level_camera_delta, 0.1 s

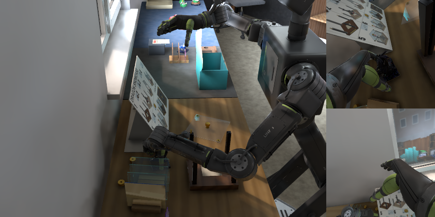R 28 477 1237, -50 47 -72, -86 -35 37, 96, tips 15 -12 123, 21 106 124, 4 106 125, -13 107 122, -28 104 102. L -43 922 1048, -1 100 1, 27 1 -96, 93, tips 15 9 124, 23 -97 127, 6 -102 126, -10 -40 66, -21 -39 60. Camera 1754, -1 54 84, 100 2 0

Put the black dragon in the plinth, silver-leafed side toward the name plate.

R500500500500500500500 L499502500500500500501t500500500i500495498m501500500r500500500l500500500
